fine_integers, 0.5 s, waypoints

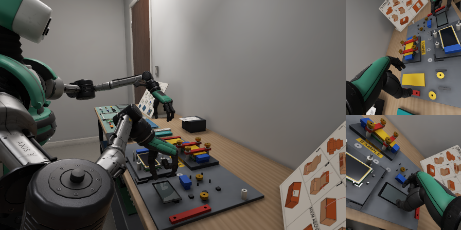R 433 -163 68, 1 -7 -100, 100 -4 1, 25, tips 15 18 124, 15 73 125, 6 44 74, -10 40 65, -22 39 59. L 579 227 148, 1 -1 -100, -50 87 -1, 65, tips 15 -7 124, 24 -87 125, 6 -87 125, -10 -40 66, -21 -39 60. Base. Camera 213 -714 400, 40 89 -23, 91 -41 1
43286,-16303,6838,22267,21294,-660,2545,1507,1802,12424,1548,7338,12531,583,4357,7398,-982,3992,6533,-2166,3881,5921,57905,22725,14751,-8046,30299,-186,6531,1521,-664,12413,2383,-8653,12530,604,-8737,12497,-970,-4041,6580,-2114,-3887,5970,0,0,0

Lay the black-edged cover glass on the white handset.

43330,-17311,4105,22364,21169,-836,2743,1531,1749,12400,1540,7578,12532,578,4376,7473,-988,3974,6566,-2094,3891,6012,57912,22730,14739,-8046,30299,-176,6538,1521,-639,12484,2378,-8663,12501,605,-8719,12495,-980,-4031,6493,-2090,-3880,5974,-2,8,2
